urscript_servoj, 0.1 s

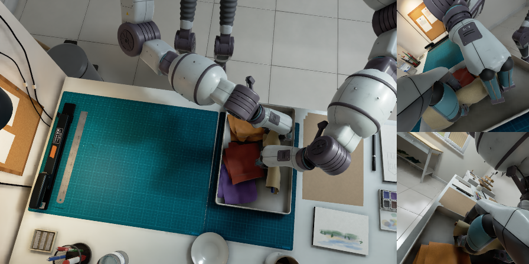R joints 62 2 -57 88 49 -63 -21, 614 309 45, 3 14 -99, 18 97 14, 7, tips 22 45 152, 30 71 154, 6 72 154. L joints 81 52 -69 82 100 -68 -68, 722 311 49, 0 12 -99, -3 99 12, 11, tips 22 -43 152, 29 -73 154, 6 -75 154. Torso joints 468. Base. Camera 952 77 1038, -29 -3 -96, -14 99 1
servoj([1.0845, 0.0434, -0.9887, 1.5306, 0.8471, -1.1037, -0.3685]) # right
rq_move(241) # right
set_thumb([0.022, 0.045, 0.152]) # right
set_index([0.030, 0.071, 0.154]) # right
set_middle([0.006, 0.072, 0.154]) # right
servoj([1.4185, 0.9148, -1.2012, 1.4327, 1.7385, -1.1915, -1.1928]) # left
rq_move(232) # left
set_thumb([0.022, -0.043, 0.152]) # left
set_index([0.029, -0.073, 0.154]) # left
set_middle([0.006, -0.075, 0.154]) # left
set_torso([0.468])
set_base([0.000, 0.000, 0.0000])

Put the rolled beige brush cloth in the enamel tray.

servoj([1.0876, 0.0302, -0.9945, 1.5095, 0.8427, -1.1041, -0.3671]) # right
rq_move(243) # right
set_thumb([0.021, 0.044, 0.152]) # right
set_index([0.030, 0.070, 0.153]) # right
servoj([1.4145, 0.9134, -1.2032, 1.4226, 1.7318, -1.1917, -1.2003]) # left
rq_move(236) # left
set_thumb([0.022, -0.044, 0.152]) # left
set_index([0.029, -0.072, 0.153]) # left
